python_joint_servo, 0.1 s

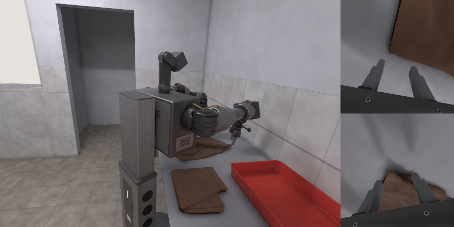R joints 91 7 -107 53 -67 16 10, 659 -100 70, 4 17 -98, -76 -64 -14, 56. L joints 94 14 -118 54 -64 29 47, 658 189 73, -4 -19 -98, -100 -2 5, 48. Torso joints 714. Base. Camera -460 -658 638, 62 73 -30, 77 -64 4
right.servo_j([1.589, 0.117, -1.875, 0.933, -1.176, 0.271, 0.166])
right.gripper.move(0.056)
left.servo_j([1.649, 0.242, -2.057, 0.944, -1.110, 0.500, 0.817])
left.gripper.move(0.048)
torso.move(0.714)
base.move(0.000, 0.000, 0.000)

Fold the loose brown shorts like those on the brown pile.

right.servo_j([1.580, 0.053, -1.868, 0.834, -1.236, 0.283, 0.284])
left.servo_j([1.649, 0.178, -2.094, 0.892, -1.143, 0.510, 0.822])
left.gripper.move(0.047)
